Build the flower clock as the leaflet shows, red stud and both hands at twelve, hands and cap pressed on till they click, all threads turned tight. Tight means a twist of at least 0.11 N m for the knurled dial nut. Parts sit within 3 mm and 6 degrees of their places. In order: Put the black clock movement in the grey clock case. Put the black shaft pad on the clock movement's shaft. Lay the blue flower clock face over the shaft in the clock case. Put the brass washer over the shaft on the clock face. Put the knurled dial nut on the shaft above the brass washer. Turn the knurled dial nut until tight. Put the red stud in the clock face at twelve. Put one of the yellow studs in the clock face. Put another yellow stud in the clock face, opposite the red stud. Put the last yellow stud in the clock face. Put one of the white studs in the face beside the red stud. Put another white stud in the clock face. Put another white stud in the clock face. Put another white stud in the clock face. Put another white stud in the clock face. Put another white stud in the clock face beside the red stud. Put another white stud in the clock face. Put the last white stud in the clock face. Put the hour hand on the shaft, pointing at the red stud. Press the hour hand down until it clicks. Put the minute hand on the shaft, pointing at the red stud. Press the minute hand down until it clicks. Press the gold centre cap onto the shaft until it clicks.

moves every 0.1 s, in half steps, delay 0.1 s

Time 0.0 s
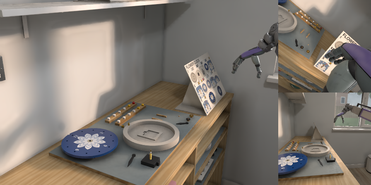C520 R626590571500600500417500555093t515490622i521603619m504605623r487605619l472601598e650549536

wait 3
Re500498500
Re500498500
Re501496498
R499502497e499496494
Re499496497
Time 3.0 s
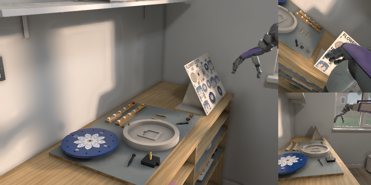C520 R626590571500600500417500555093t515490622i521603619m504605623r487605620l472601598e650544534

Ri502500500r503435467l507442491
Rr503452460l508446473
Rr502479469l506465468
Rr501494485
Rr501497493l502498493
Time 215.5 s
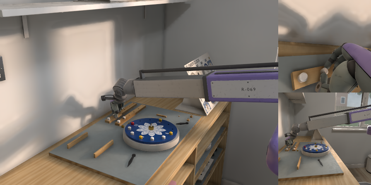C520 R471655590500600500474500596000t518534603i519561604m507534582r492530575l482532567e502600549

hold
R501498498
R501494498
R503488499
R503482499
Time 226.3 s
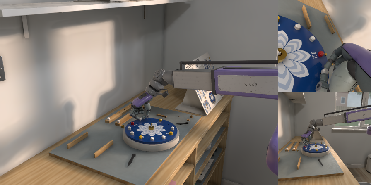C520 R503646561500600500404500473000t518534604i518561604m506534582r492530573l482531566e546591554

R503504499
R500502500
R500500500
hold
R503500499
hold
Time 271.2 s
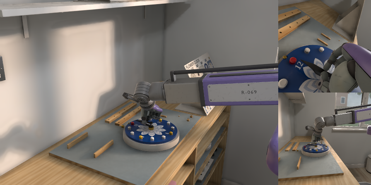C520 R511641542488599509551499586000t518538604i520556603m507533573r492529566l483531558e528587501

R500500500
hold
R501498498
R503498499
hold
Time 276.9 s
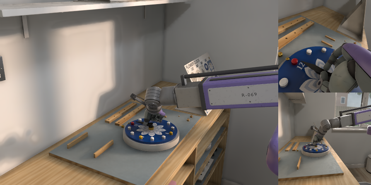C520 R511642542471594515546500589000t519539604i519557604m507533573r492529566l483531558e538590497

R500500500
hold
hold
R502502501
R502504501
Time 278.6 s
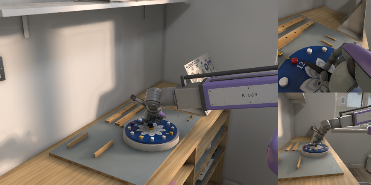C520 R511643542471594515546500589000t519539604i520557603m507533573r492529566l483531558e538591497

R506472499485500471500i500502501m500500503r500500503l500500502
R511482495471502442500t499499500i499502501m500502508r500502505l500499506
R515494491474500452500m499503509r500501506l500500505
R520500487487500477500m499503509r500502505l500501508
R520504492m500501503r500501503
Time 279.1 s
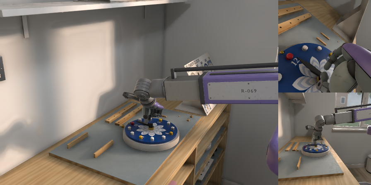C520 R514639540498600502546500589000t518537604i519559604m507534580r492530571l482531562e528585502

R509506497m500501503r500501503l500501506
R503508499m500501503r500500502
R502508501r500500502
R502508501r500500502l500501502
R502508501
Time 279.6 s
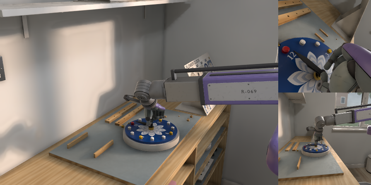C520 R516641539500600500546500589000t518537604i519559604m506536586r492531576l482532569e529586502

R503506499
R503504499
R502504501t500499501
R502504501t500499502
hold
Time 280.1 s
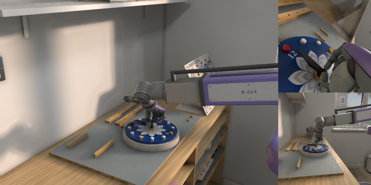C520 R516642539500600500546500589000t517537602i519559604m506536586r492531578l482532570e529587502

hold
R502506501t500499503
R502510501t500498503i500499500
R502512501
R502514501t500498504i500499501
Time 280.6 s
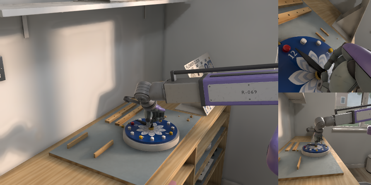C520 R516643539500600500546500589000t517537603i519559603m506536586r492531578l482533570e529587502

hold
hold
R502506501t501498504
R502498501t501498505i500500501
R502490501
R502484501
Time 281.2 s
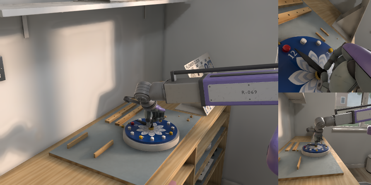C520 R516642539500600500546500589000t517537604i519559604m506536586r492531578l482533570e529587502

R503482499
R503484499t500500498
Rt500501497
hold
R502498501
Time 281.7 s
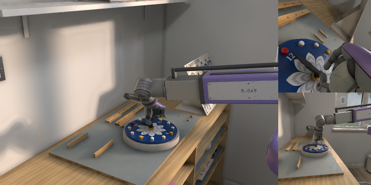C520 R516639539500600500546500589000t518536605i519559605m506536586r492531578l482533570e529585502

Ri500500499
R502496501t500499500i500502500
R502492501t499495501i499505501
R502488501t500494501i499505501
R502484501
R500480500500498500500t500498499
R498474503500490500500
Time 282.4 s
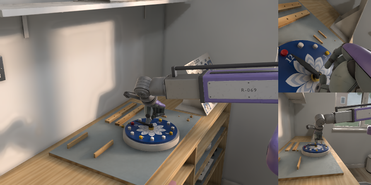C520 R516637539500600500546500589004t518531605i518564605m506536586r492531578l482533570e529583502

R492472509500478500500
R479476517500458500500
R469484525500436500500
R460490531499420502500
R455494535501410503500
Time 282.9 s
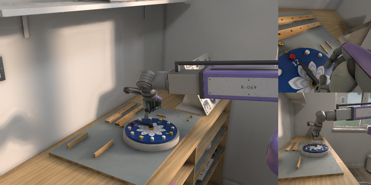C520 R512631542501600500519500598004t518531604i518564605m506536586r492531578l482533570e532578503

R454500537501406503500
R454502537501406503500
R454506537501406503500
R454508537501406503500
R453514539499406504500
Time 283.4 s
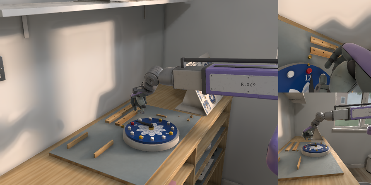C520 R499632551502600500441501580004t518531604i518564605m506536586r492531578l482533570e539578517

R452518540498404503500
R453526539498406503500
R454534537498408503500
R460546531498420503500
R469554525498438503500
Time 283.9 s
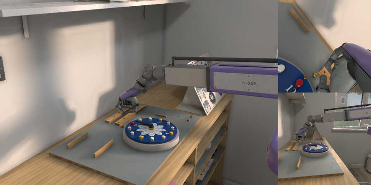C520 R487638561501600500401501510004t518531604i518564605m506536586r492531578l482533570e533584545

R484552513499464502500
R496540507499486502500
R501520498
R501506498
R501500498500500500500
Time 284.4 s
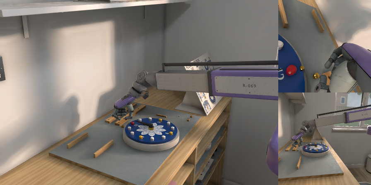C520 R483649565500600500402500480004t518531604i518564605m506536586r492531578l482533570e527594557

hold
hold
hold
R503496499
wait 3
R502514501
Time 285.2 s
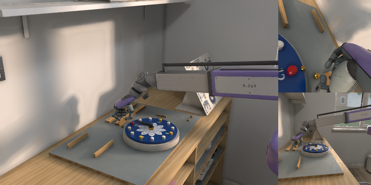C520 R483649564500600500402500480004t518531604i518564605m506536586r492531578l482533570e527594556

R502530501
R502538501
R502532501
R503518499
hold
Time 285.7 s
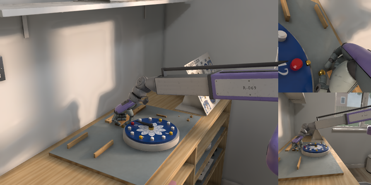C520 R483656565500600500402500480004t518531604i518564605m506536586r492531578l482533570e527600557

R501498498
hold
Rt500502500i500498499
Rt500505500i501495499
R502498501
Ri501495499
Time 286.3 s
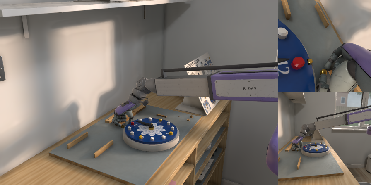C520 R483657565500600500402500480000t518534604i519561604m506536586r492531578l482533570e527601557

Rt500502500i501495499
Rt500498499i500499499
Rt500501498i500498498m500499498r500499497l501499498
Rt500502498m500498496r500499496l501499496
Rt500504499i500496499m500498496r500499496l502499496
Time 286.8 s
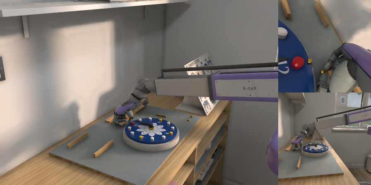C520 R482657565500600500402500480000t518535603i519558603m506536585r492531577l482532569e527601557

R501492498m500498496r500499496l502499496
R501486498t500504498i501495498m500498496r500499496l502500496
R503480499m500499496r500499496l501499496
R503476499t500502498i501496498m500499496r500499496l501500497
R503464499i501497498r500499496l500500499
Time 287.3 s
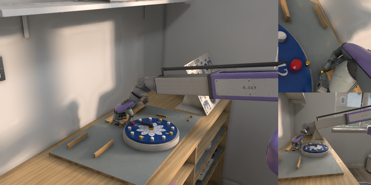C520 R483654565500600500402500480000t518536604i519558604m507533579r492530571l483531562e527599557

R508450496m500500498r500500497
R525434483m500501500r499501499l500500502
R544426469
R564434454
R576448442
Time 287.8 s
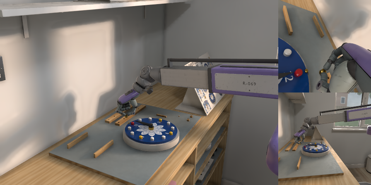C520 R489640560500600500402500480000t518536604i520558604m507534577r492530570l483531562e531587553

R585466436i500495497m500500499r500500498l501500500
R589478434t500503498m500499498r500500497l501500499
R586494439i501494497m500499497r500499496l501500498
R577504445t500504497m500499496r500499496l501500498
R554516461m500499496r500500496l501500498
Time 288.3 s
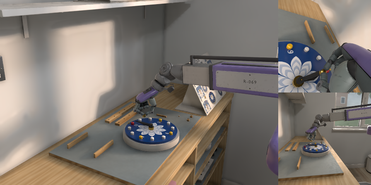C520 R510634544500600500402500481000t518536604i519558604m507533575r492529568l483530560e552580537

R531520478m500500496r500500496l501501498
R514516490r500500496
Rt500502498i501496498m500500499
Ri500497498m500500503r499500500l500500503
Rt500501498m500500505r499500502l500500504
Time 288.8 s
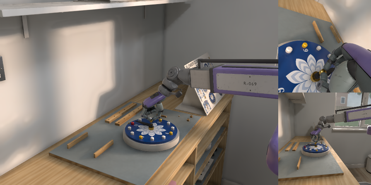C520 R516637540500600500402500480000t518536604i520558604m507533571r492529565l483531557e560583531

R502500501m500501505r500501503l500500505
R502504501i501496498m500501504r500501502l501500504
R501508503
R501508503
R502506501
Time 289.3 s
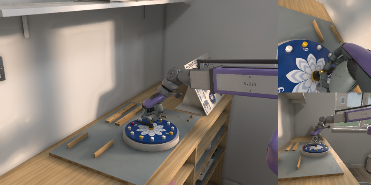C520 R516638540500600500402500480000t518536604i519558604m507533577r492530569l483531562e559583532

hold
R500502500
hold
R501500498
hold
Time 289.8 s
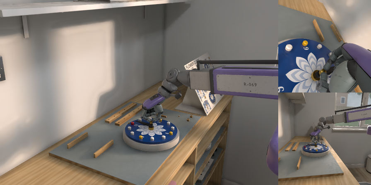C520 R516639541500600500402500480000t518536604i519558604m507533577r492530570l483531562e559584532

R502500497
R503500499
R504500501
hold
R502498501
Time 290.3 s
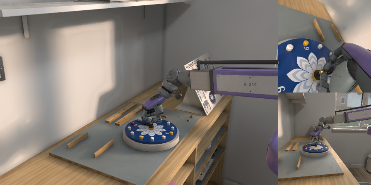C520 R516639540500600500402500480000t518536604i519558604m507533577r492530570l483531562e559585532

R501498503
hold
R500500500
hold
hold
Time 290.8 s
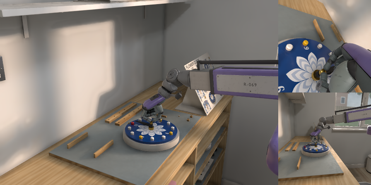C520 R516640541500600500402500480000t518536604i519558604m507533577r492530570l483531562e559585532

R501500498
R503502499
hold
hold
R500500500
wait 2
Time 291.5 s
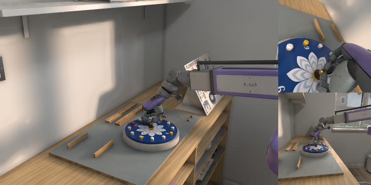C520 R516640540500600500402500480000t518536604i519558604m507533577r492530570l483531562e559585532

R503502499
R503504499t499502499
R502506501i501495497m500500499r500500498l501500500
R500508500t499503498m500500497r500499497l501500499
R500510500m500499496r500499496l501500498
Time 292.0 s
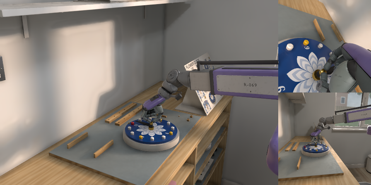C520 R516640540500600500402500480000t518536604i519558603m507533577r492530569l483531562e559585532

R500512500i501494497m500499496r500499496l501500498
Rm500499496r500500496l500500498
Rr500500496l500500498
R500504500
R500498500
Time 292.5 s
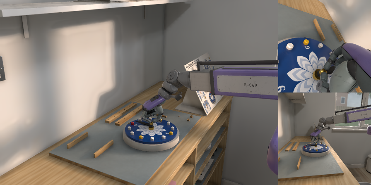C520 R516641540500600500402500480000t518536603i520558603m507532571r492529565l483531558e559586532

R500496500
R500494500
hold
Rt499504497m500500499
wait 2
Rt500502498i500497498
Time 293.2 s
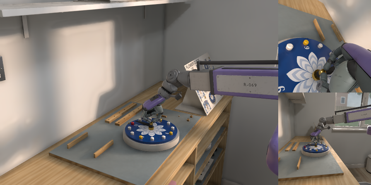C520 R516640540500600500402500480000t518536605i520557604m507532570r492529564l483531557e559585532

R503498499t500500499i500501500m500500501r500500501
Rt500499500r500500501
R501496498r500500499
R500490500t500498500i500503500m500500503r500500502l500500502
R502480501t500495501i499506501m500502508r499501507l500499505
R502462501t500492500i498509501m500502509r499501506l500501508
R502444501t500493501m500503509l500501505
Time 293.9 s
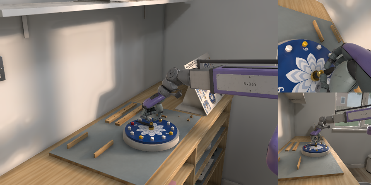C520 R516637540500600500402500480001t518532605i519562604m507533576r492529569l482530560e559583532

R503422509t500496500m499502508r500501503l500501503
R507402526t499499499m500501503r500501503l500501502
R512402554t500500499m500501503r500501503l500501502
R517412580t500500499m500501502r499501503l500501502
R518440593r500501504l500501505
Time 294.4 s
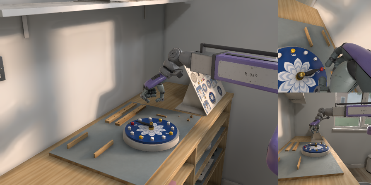C520 R517615548500600500402500480010t518527604i518568605m507536585r492531574l482532565e560567536

R519466591r500500503
R515490575m500500501l500501502
R512504551l500500502
R506508523
hold
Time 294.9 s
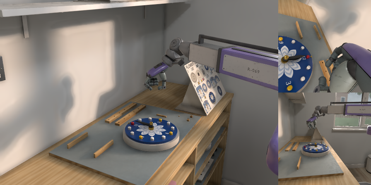C520 R521610567500600499402500480010t518527604i518568605m506536587r492531578l482532570e562560555

hold
hold
hold
hold
hold
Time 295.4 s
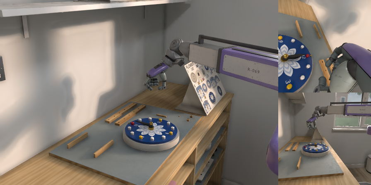C520 R521611567500600500402500480010t518527604i518568605m506536587r492531578l482532570e562561556

hold
hold
hold
hold
hold
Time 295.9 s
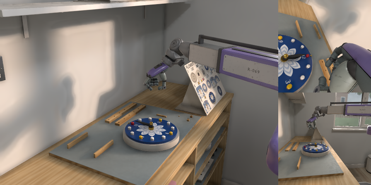C520 R521611567500600500402500480010t518527604i518568605m506536587r492531578l482532570e562561556

done
